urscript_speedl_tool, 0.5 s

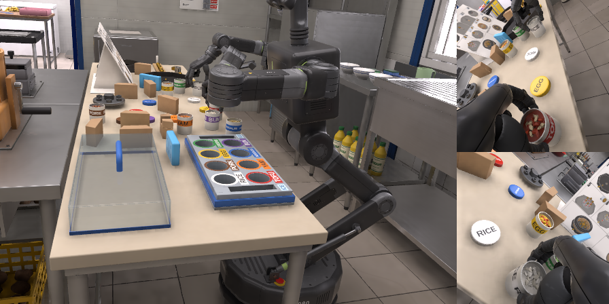R -107 404 1826, 0 100 0, -94 0 -35, 48, tips 15 14 125, 23 77 126, 6 77 126, -10 40 66, -22 39 59. L -16 404 1473, 0 100 0, 58 0 -82, 49, tips 15 -13 124, 24 -77 125, 6 -77 125, -10 -40 66, -22 -39 59. Base. Camera 457, 3 37 93, 100 -8 0

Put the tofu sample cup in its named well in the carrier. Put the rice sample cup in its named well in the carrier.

speedl(in_tool([0.000, 0.000, 0.000, 0.00, 0.00, 0.00]), a=5) # right
rq_move(176) # right
set_thumb([0.004, 0.050, -0.011]) # right
set_index([-0.001, -0.023, -0.006]) # right
set_middle([0.000, -0.021, -0.008]) # right
set_ring([0.000, -0.001, -0.009]) # right
set_little([0.002, 0.002, -0.007]) # right
speedl(in_tool([0.000, 0.000, -0.006, 0.00, 0.00, 0.00]), a=5) # left
rq_move(176) # left
set_thumb([0.004, -0.055, -0.010]) # left
set_index([-0.002, 0.022, -0.004]) # left
set_middle([0.000, 0.022, -0.007]) # left
set_ring([0.000, 0.000, -0.004]) # left
set_little([0.002, -0.002, -0.004]) # left
set_base([0.000, 0.000, 0.000])
